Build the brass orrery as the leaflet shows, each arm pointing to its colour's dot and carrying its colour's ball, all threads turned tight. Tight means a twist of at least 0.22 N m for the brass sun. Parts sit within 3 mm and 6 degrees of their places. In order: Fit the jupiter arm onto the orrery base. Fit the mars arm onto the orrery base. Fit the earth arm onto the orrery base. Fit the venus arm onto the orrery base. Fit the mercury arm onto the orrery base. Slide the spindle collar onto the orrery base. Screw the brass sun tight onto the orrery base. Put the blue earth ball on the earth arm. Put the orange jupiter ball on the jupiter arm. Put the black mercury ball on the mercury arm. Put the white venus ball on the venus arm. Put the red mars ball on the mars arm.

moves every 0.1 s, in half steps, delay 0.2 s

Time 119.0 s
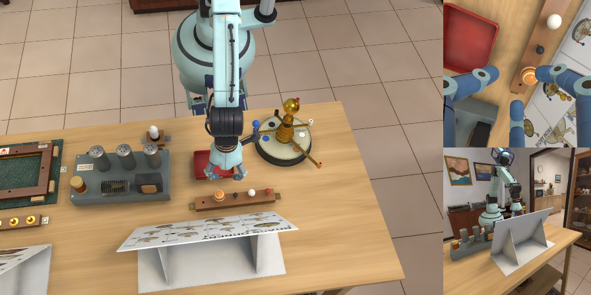C558 R504747377500600501494501400046t500469647i527516647m473516647e501645451

R497572490499502502500
R501552498
R500532500
R500514503
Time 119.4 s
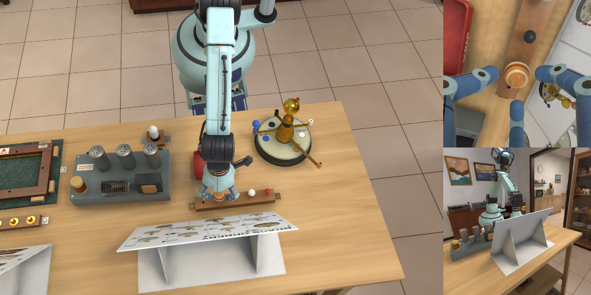C558 R501762371500600501491501400046t500469647i527516647m473515647e501654444

R502504501
hold
R500500500
Rt500506500i495497500m506497500
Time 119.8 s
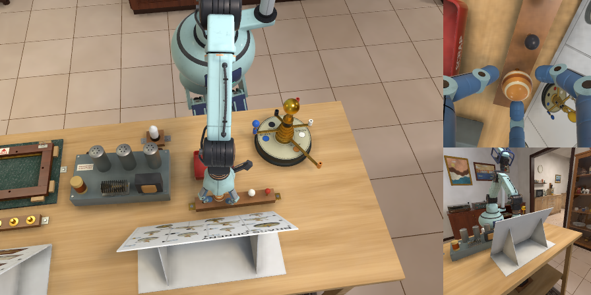C558 R502765371500600500492500400046t500469647i527516647m473515647e501655444

R500502500t500512500i490494500m511494500
Rt500512500i490494500
R500502500t500504499i495497498m506497498
Rt500506496i490494494m510494494
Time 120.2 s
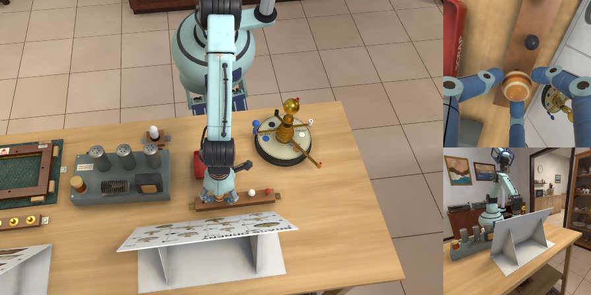C558 R502765371500600500492500400033t500476647i522513647m479512647e501655444

Rt500511494i484491491m516490490
hold
Rm515492493
R500498500
